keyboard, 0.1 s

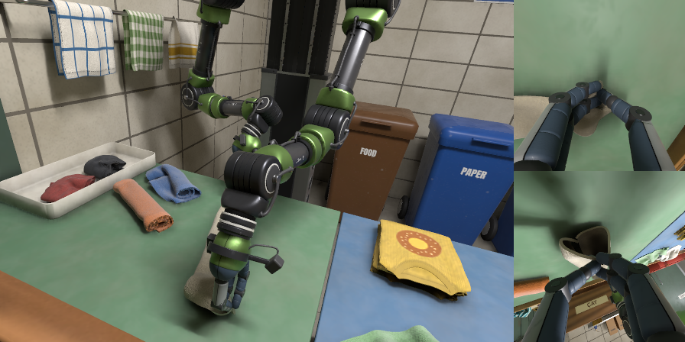R 4 391 751, 9 71 -70, 95 -28 -17, 0, tips 0 -7 145, 12 4 147, -12 0 146. L -15 435 368, 0 100 1, -37 1 -93, 0, tips 0 5 145, 12 -6 148, -12 -2 146. Base. Camera 1273, 4 43 90, 100 -8 0

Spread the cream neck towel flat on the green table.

-
